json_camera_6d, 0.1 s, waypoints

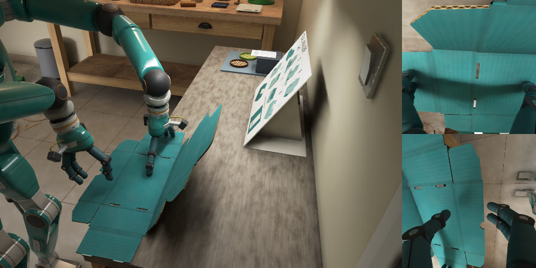R -275 108 792, 24 83 50, -94 8 33, 67, tips 0 -43 146, 12 41 147, -12 42 147. L -122 61 930, -3 82 57, -20 55 -81, 126, tips 0 97 130, 12 -95 133, -12 -96 132. Base. Camera 1383, 2 -82 -57
{"right": {"position": [-0.275, 0.108, 0.792], "rotation": [-0.235, 0.552, -0.800, -0.941, 0.078, 0.330], "gripper": 0.067, "thumb": [0.000, -0.043, 0.146], "index": [0.012, 0.041, 0.147], "middle": [-0.012, 0.042, 0.147]}, "left": {"position": [-0.122, 0.061, 0.930], "rotation": [0.979, 0.138, -0.152, -0.204, 0.553, -0.808], "gripper": 0.126, "thumb": [0.000, 0.097, 0.130], "index": [0.012, -0.095, 0.133], "middle": [-0.012, -0.096, 0.132]}, "base": [0.000, 0.000, 0.000]}

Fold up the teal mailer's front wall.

{"right": {"position": [-0.276, 0.108, 0.792], "rotation": [-0.226, 0.554, -0.801, -0.943, 0.082, 0.323], "gripper": 0.068, "thumb": [0.000, -0.043, 0.146], "index": [0.012, 0.041, 0.147], "middle": [-0.012, 0.041, 0.147]}, "left": {"position": [-0.115, 0.064, 0.930], "rotation": [0.972, 0.155, -0.176, -0.233, 0.549, -0.803], "gripper": 0.126, "thumb": [0.000, 0.097, 0.129], "index": [0.012, -0.096, 0.132], "middle": [-0.012, -0.096, 0.132]}, "base": [0.001, 0.000, 0.000]}
